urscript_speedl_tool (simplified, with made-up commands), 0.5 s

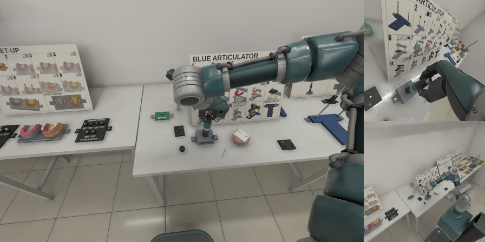R 97 384 351, 4 100 3, 81 -5 59, 17, tips 15 29 124, 24 61 125, 6 60 125, -10 43 56, -22 42 51. Base. Head -6 49. Camera 520, 0 75 66, 100 0 0

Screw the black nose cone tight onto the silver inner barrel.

speedl(in_tool([0.001, -0.001, 0.001, 0.01, -0.01, 0.33]), a=5)
rq_move(198)
set_thumb([-0.002, -0.034, 0.009])
set_index([0.005, 0.021, 0.005])
set_middle([0.001, 0.026, 0.009])
set_ring([0.000, 0.000, 0.000])
set_little([0.000, 0.000, 0.000])
set_base([0.000, 0.000, 0.000])
set_head([0.00, 0.00])
